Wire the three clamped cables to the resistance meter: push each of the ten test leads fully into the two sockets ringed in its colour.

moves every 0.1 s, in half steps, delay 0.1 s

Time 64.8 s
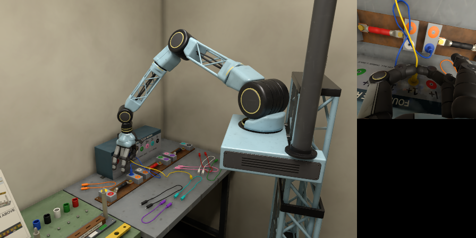C520 R434686607502600507452507412000t500489660i530594677m500508662r470594677e507530593

R490496507
R487496509
R482496510
R481496512
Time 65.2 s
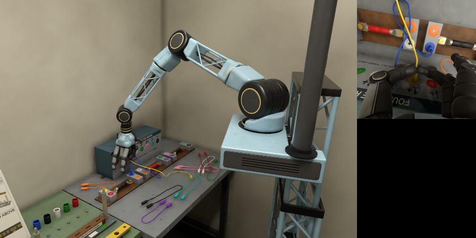C520 R433687608502600507452507412000t500489660i530594677m500508662r470594677e507531593

R480494513e501508504
hold
R480492513
hold
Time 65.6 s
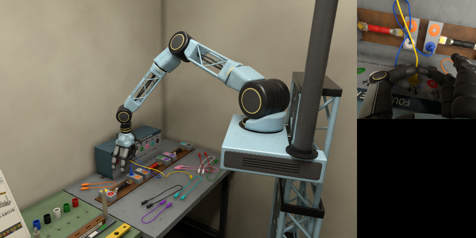C520 R433687608502600507452507413000t500489660i530594677m500509662r470594677e507533594

hold
hold
R488492505
R497492500503498503500i500501499m500466472r500501499
R499492499t500516487i500509496m500475480r500509496
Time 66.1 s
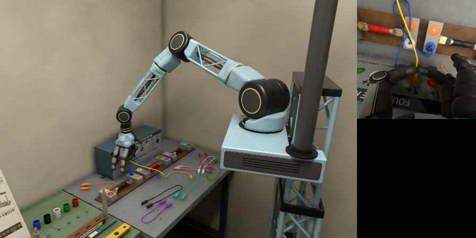C520 R433687608502600507452507413000t500489660i530594677m500508662r470594677e507532594

Rt500501495i500520489m500495492r500520489
Rt500490498i500520488m500510498r500520489
Rt500489498i500519487m500513499r500519487
Rt500489499i500514490m500514501r500515489
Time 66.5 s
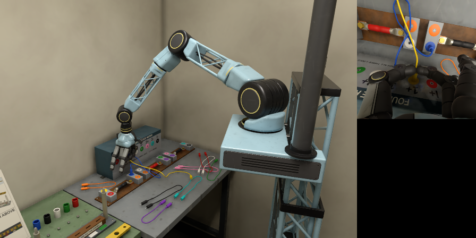C520 R433687608501600508453508412000t500487659i530606670m500509660r470606670e507531594

Rt500494500m500507501
Rt500498500i500505496m500501500
hold
Rt500501500i500501499
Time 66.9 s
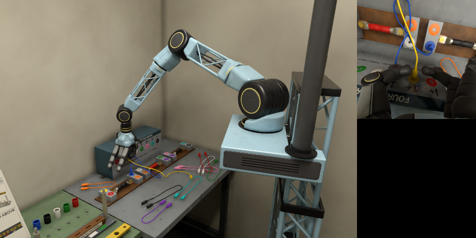C520 R432686608501600508453508412021t500477658i530624658m500521660r470624657e507531593

hold
hold
R512472495
R526446490500506500500
R552442488504532496500i500502498
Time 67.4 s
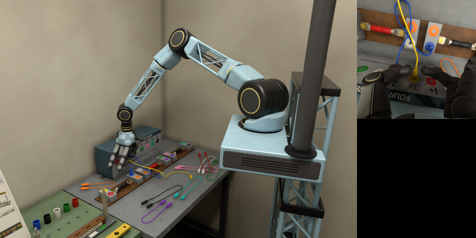C520 R433684608501600508453508412019t500478658i530623658m500520660r470624657e508529593

R573460494508560490500e499438466
R578476497511576488500e489448461
R578484500513584491500e482456459
R572488499514588495500
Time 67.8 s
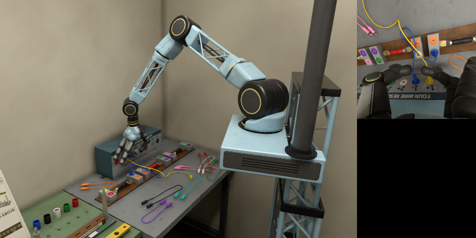C520 R448675606510599512420515442019t500478658i530623659m500520660r470624657e509515587

R567490499516588497500
R564494502514588498500
R562496500516588499500
R562496500518588502500
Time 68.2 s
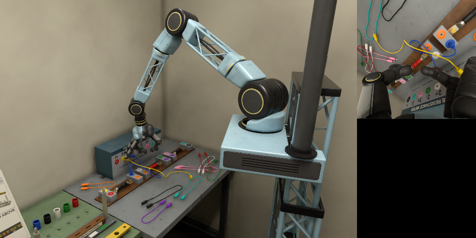C520 R463673606519597513402518504019t500478658i530623659m500520660r470624657e505507578

R559498500518588502500e485482468
R558498501517588504500e488486475
R556500503518588505500e490488477
R558500501518588505500
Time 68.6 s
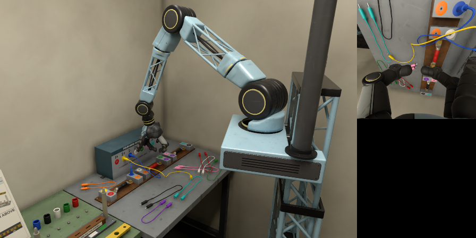C520 R475673607523597511425511565019t500478658i530623659m500520660r470624657e502503571

R555500499518588505500
R557502500518588505500
R558506501517588507500
R558510501515588508500
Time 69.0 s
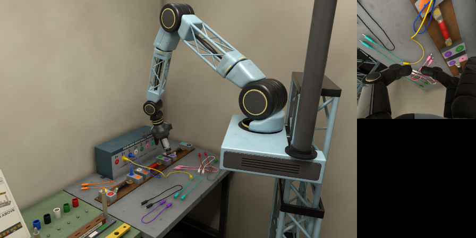C520 R487673606525597508480497598019t500478658i530623659m500520660r470624657e499501566

R558512501515588508500
R558520501514588506500e508508517
R555526501511588506500
R556532503510588508500
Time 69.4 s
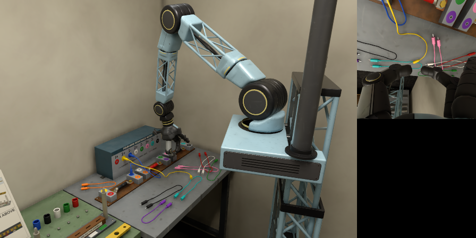C520 R500677606522597502544488589019t500478658i530623659m500520660r470624657e500501567

R556536503508588506500
R557544500505586506500
R555550501501584507500
R554554503498578507500
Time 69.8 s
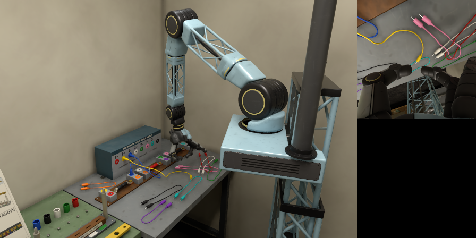C520 R511685607516598494589488543019t500478658i530623659m500520660r470624657e504506576

R551554503495566507500
R534552499497544506500
R516546499498524504500
R503530497
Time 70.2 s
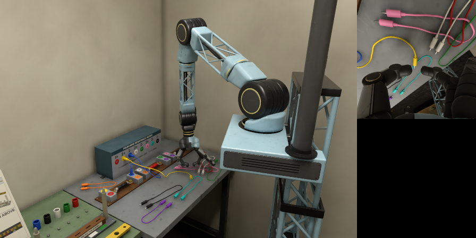C520 R520697607508599486600493503019t500478658i530623659m500520660r470624657e516515591

hold
hold
R501498501500500500500
hold
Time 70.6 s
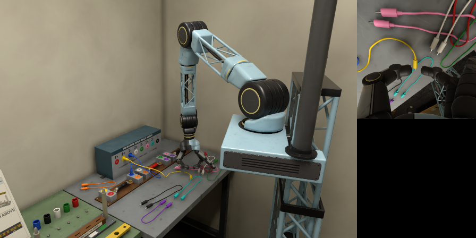C520 R520699607507599486600493501019t500478658i530623659m500520660r470624657e517518594

hold
hold
R500518503
R501536507500498500500
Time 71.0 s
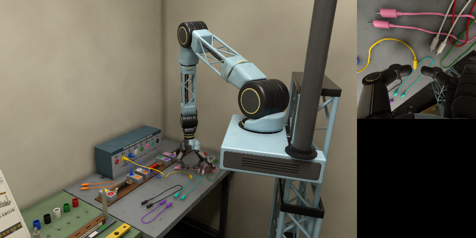C520 R520700607507599486600493501019t500478658i530623659m500520660r470624657e517518594

R503546506
R503544503
R500536500503500500500e505534517
R499528499e504524513
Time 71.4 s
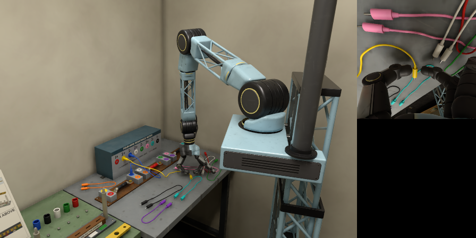C520 R520709608507599486600493502019t500478658i530623659m500520660r470624657e517526598

R500514500e500516506
hold
hold
R500500500t500501500i500502498m500499500
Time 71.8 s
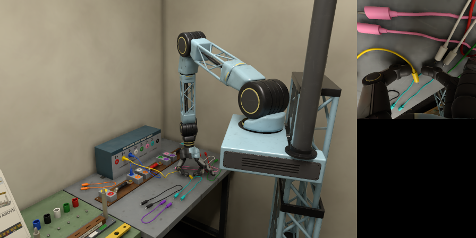C520 R520712608507599487600493502019t500478658i530623659m500520660r470624657e517530599

Rt500505500m500495500
hold
Rm500495500
Rt500504500m500495500
